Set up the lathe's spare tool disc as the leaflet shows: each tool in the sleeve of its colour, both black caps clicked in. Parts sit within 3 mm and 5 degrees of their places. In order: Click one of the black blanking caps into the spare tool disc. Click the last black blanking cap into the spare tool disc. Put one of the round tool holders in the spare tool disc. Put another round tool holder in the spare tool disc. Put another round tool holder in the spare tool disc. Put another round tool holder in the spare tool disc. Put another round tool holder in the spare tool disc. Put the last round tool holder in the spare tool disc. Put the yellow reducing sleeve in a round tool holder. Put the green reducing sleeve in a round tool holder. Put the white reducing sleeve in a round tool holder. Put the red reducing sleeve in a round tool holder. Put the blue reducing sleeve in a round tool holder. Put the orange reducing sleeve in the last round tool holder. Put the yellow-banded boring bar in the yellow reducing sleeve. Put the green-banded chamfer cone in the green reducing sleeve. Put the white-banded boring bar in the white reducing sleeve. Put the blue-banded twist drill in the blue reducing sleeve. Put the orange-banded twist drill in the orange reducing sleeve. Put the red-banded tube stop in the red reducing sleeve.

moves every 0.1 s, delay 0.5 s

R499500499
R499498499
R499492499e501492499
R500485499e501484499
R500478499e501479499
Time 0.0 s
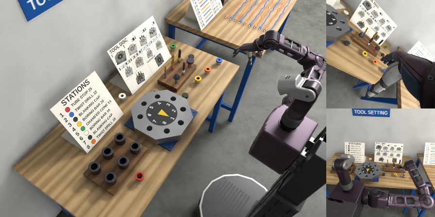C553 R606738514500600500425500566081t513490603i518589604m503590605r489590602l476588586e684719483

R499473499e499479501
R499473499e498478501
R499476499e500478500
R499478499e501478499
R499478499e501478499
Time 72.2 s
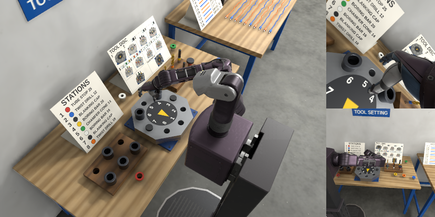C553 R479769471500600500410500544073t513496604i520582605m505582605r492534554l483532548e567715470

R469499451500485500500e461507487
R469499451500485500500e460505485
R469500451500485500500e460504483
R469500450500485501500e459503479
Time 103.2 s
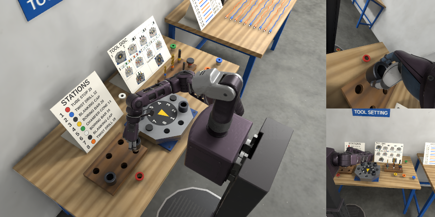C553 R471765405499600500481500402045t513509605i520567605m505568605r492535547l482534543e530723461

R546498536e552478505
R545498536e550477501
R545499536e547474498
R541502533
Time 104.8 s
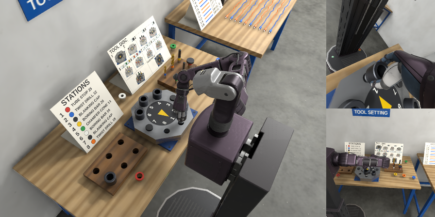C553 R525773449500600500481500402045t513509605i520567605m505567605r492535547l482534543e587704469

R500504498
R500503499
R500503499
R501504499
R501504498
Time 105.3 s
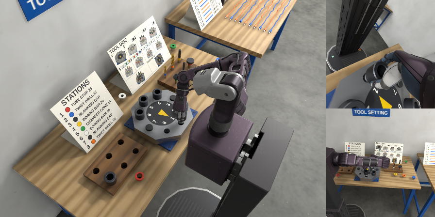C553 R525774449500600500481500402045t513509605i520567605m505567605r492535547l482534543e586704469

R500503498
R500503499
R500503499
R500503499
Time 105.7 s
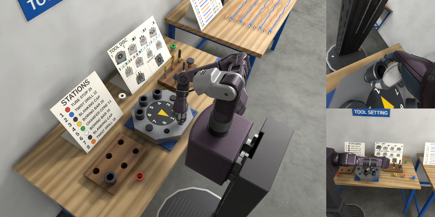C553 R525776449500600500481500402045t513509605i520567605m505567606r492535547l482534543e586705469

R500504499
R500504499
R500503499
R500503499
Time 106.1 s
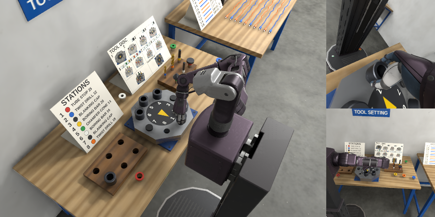C553 R525779449500600500481500402045t513509605i520567605m505567605r492535547l482534543e585706469

R500503499
R500503499t501535490r500501499l500501500
R500504499
R500504499
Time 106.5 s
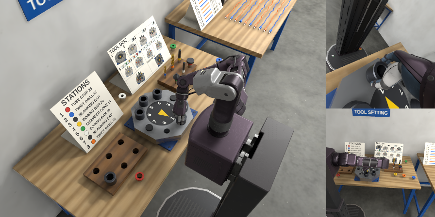C553 R525781449500600500481500402045t513509605i520567605m505567605r492535547l482534543e585707469

R500504499
R500506499
R500498500
hold
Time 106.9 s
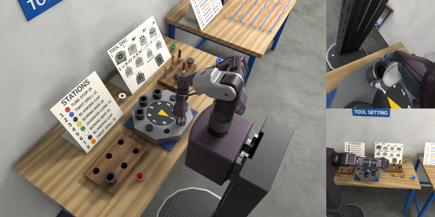C553 R525784449500600500481500402045t513509605i520567605m505567605r492535547l482534543e584709469

hold
hold
hold
hold
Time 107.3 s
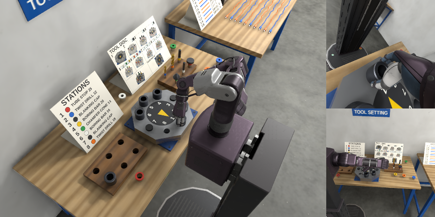C553 R525785449500600500481500402045t512509605i520567605m505567605r492536547l481535543e584709469

R500497499t503530493i498485497m500483495
Rt501513499i499494500m500492499
R500493499t500499500i500501500m500501500
R500487499t500497500i500503500m500503500
R499476499t500496500i500504500m500504500
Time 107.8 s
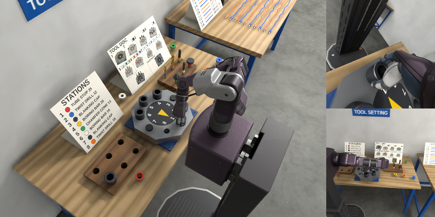C553 R525784449500600500481500402045t512509604i520567605m505568606r492536547l481535543e584709469

R498469497500501500500t500487499i500514499m500513499r500500502l500499503
R492471492t501488499r500499503
R484478484500502500500t501492499i500508499m500508499r500498506l501498505
R474487475500503500500t501499500r500499503l500500503
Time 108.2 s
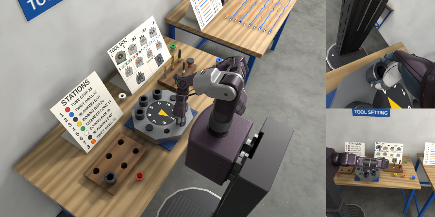C553 R525783449500600500481500402049t512508605i520569606m505569606r492536547l481535543e584709469

R465492468500504500500
R461496463500504500500r500500502l500500501
R459498461500504500500
R460500461500504500500e457521499
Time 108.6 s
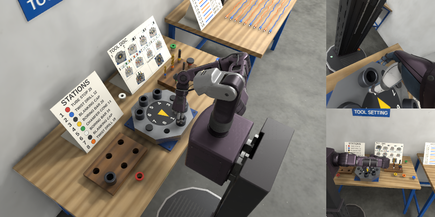C553 R523772447500600500480500402073t512496604i520582605m505581605r492535549l481534545e586704469

R460500461500504500500r500500502l501500501e456519497
R459500461500504500500e454518494
R459500461500504501500
R460499461500504501500r500500501l500500501
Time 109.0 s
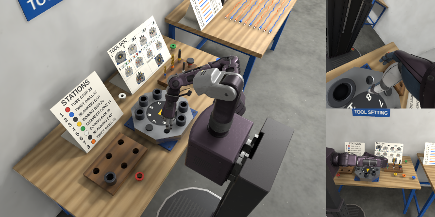C553 R509769434500600500474500403073t513496604i520582605m505582605r492534552l481534548e577710470

R460499460500504501500
R461499462500504501500l500499501
R460500461500504501500
R460500461500504500500
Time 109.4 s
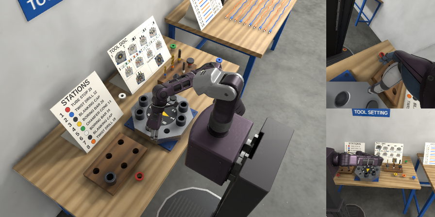C553 R492769418501600500469501405073t513496604i520582605m505582605r492534555l482533549e558719469

R459500461500504500500
R459499461500504501500
R460500461500504501500
R460502461500504501500
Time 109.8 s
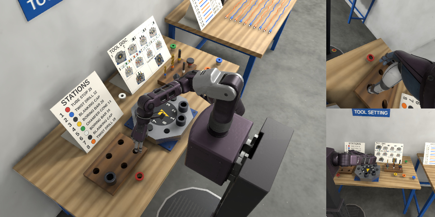C553 R475769403500600500464500407073t513496604i520582605m505582605r492534555l482533550e538725463

R462506463500504501500
R467513468500504501500
R475519476500503501500e482503472
R486522486500502501500
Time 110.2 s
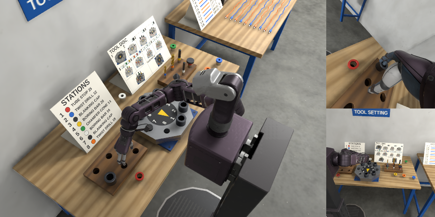C553 R458769387501600500459500409073t513496604i520582605m505582605r492534555l482532550e520729451

R494520494
R499514498500501501500
R500506500
hold
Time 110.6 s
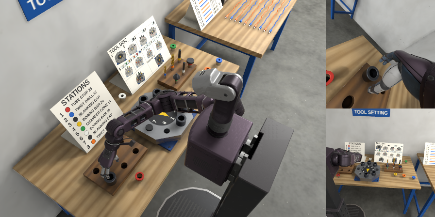C553 R444772373501600500454500411073t513496604i520582605m505582605r492534555l482532550e506730436

R500501500
hold
hold
hold
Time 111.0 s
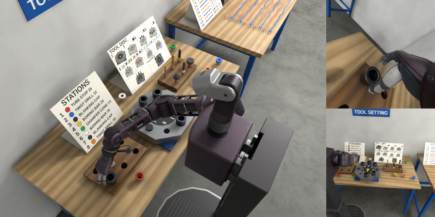C553 R441779370500600500453500412073t513496604i520582605m505582605r492534555l482532550e504732430

R501505499
R501512499
R500518499
R500520499
R500518499
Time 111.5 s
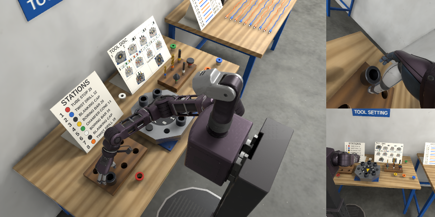C553 R441780371500600500453500412073t513496604i520582605m505582605r492534555l482532550e504732430

R500513499
R500507500
R501502499
hold
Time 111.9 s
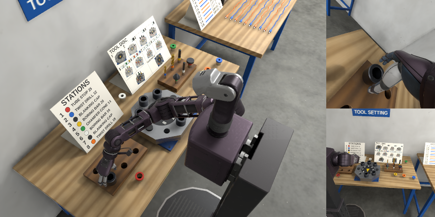C553 R441785371500600500452500412073t513496604i520582605m505582605r492534555l482532550e505734429

hold
hold
Rt500514500i500486500m500488500
hold
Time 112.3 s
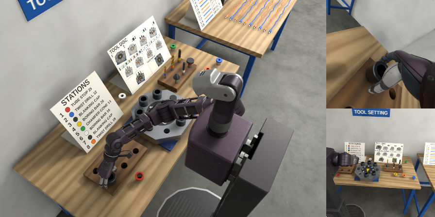C553 R441790371500600500453500412073t513496604i520582605m505582605r492534555l482532550e505736427

Rt500513500i500487500m500488500
Rt500512500i500489500m500488500
Rt500506500i499497500m500498500
Rt501520497i498491499m500493498r500500498l500500498
Rt503533492i498485497m500488496l501500498
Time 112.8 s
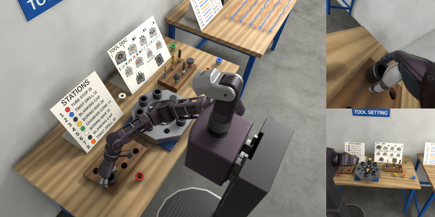C553 R441790371500600500453500412060t513503604i520574605m505576605r492534555l482532550e505736427

Rt503535490i498482497m500485496r500500497
R500495499t504536490i498480497m500483496l501500498
R500487499r500500498
R500477499i498479496r500500498l500500498
R500469499i498480496r500500498l500500498
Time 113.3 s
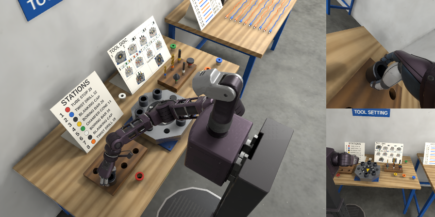C553 R441790371500600500452500412047t512509605i520569605m505569605r492534555l482532550e505736427

R502464500500501500500
R505463503500503500500t503536489r500500498l500500498
R511465510500504500500
R521469520500505500500
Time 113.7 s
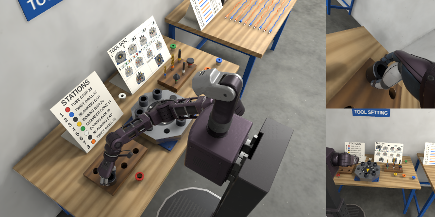C553 R441789371500600500452500412045t513510605i520569605m505568605r492534552l483533547e505736427

R530475529500506500500r500501498l500501499
R537483536500507499500e533495541
R541490540500507499500e541496541
R542495541500507499500e546497538
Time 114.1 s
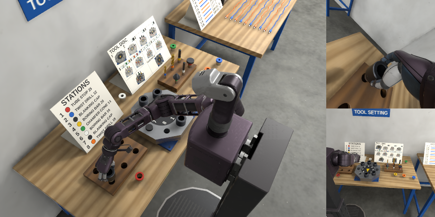C553 R441776371500600500451500413045t513510605i520568605m505568605r492534550l482533545e504731432

R542497541500508499500r499501499l500501499e550496535
R542498541500508500500e554494532
R542499540500507500500e555490528
R542499541500507499500e557486525
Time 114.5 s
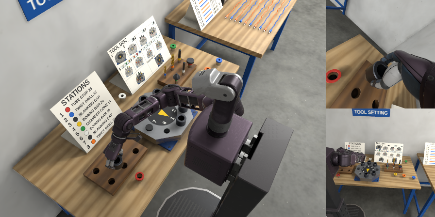C553 R452766382499600500444500417045t513510605i520568605m505568605r492534548l482533544e514729446

R541498540500507499500e558483520
R542498541500507499500e560478516
R541498540500507500500e561474512
R541499540500508500500e559470507
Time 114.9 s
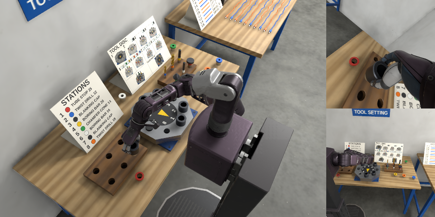C553 R469765399499600500435500424045t513510605i520568605m505568605r492535547l482534543e534727460

R538502537500507499500e553470503
R533507532501506499500e543474499
R524512523501505499500
R514516514500504500500
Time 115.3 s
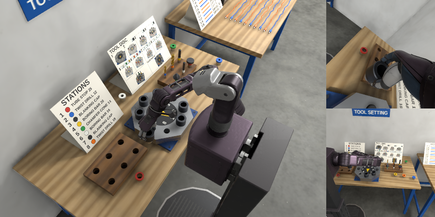C553 R486765416500600500428500431045t513510605i520568605m505568605r491535547l482535543e558721468

R506514505500502500500
R501508501
hold
hold
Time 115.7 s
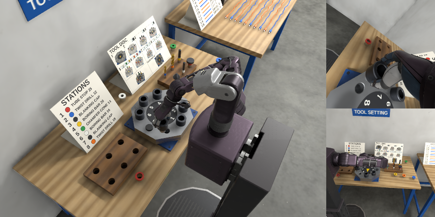C553 R502767432500600500421500438045t513510605i520568605m505568605r491535547l482535543e580710470

hold
R500499499
R501501499
R501503499
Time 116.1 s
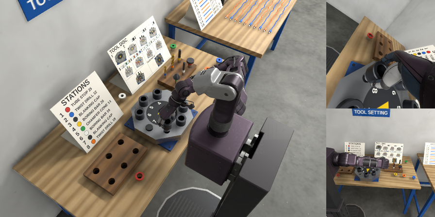C553 R506773436500600500419500441045t513510605i520568605m505568605r491535547l482535543e584708469

R501503499
R500504499
R500504498
R500503498
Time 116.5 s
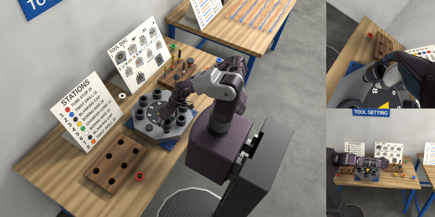C553 R506773436500600500419500441045t513510605i520568605m505568605r491535547l482535543e583709469

R500503498
R500504499
R500504499
R500504499
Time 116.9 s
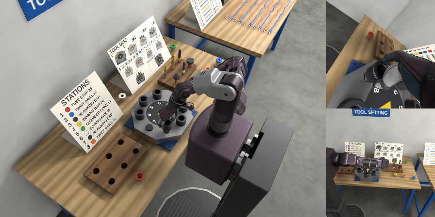C553 R506775436500600500419500441045t513510605i520568605m505568605r491535547l482535543e583710469

R501504499
R501503499
R500503499
R500504499
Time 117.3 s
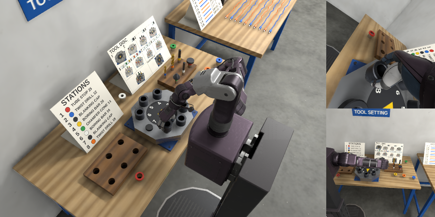C553 R506778436500600500419500441045t513510605i520569605m505568605r491535547l482535543e583711468

R500504499
R500503499
R500503499
R501504499
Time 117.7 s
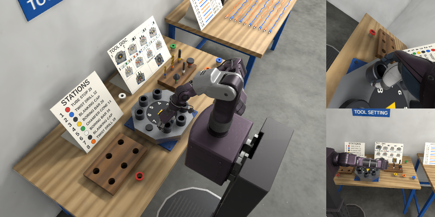C553 R506780436500600500419500441045t513511605i520569605m505568605r491535547l482535543e583712468

R501504499
R501504499
R501506499
R500498499500500500500
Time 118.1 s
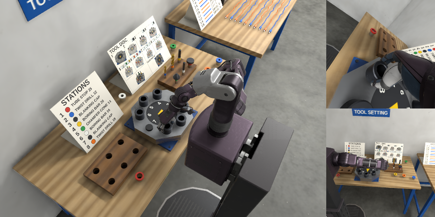C553 R506783436500600500419500441045t513511605i520569605m505568605r491535547l482535543e582713468

hold
hold
hold
hold
